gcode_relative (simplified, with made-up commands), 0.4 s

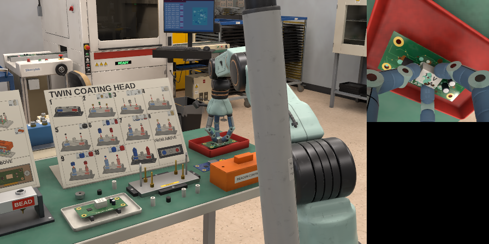R 524 -412 905, 0 0 -100, -18 -98 0, 20, tips 0 -18 146, 15 9 146, -16 9 146. Base. Camera -362 715 1394, 66 -70 -29, -73 -69 0

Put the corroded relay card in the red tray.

G91 G1 X-0.3 Y-0.6 Z-17.4 A0.0 B0.0 C0.0 S4.7
